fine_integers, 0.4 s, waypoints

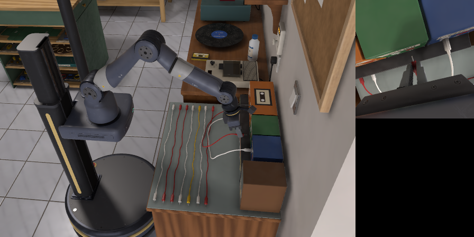R 695 -97 129, 30 0 -95, 0 -100 0, 12. Base. Camera 614 -1123 1154, -13 72 -68, 99 13 -5
69498,-9671,12878,-31018,12,-4796,1170,0,0,0

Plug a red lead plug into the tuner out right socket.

70031,-9745,12716,-31033,34,-4847,35,7,-1,4
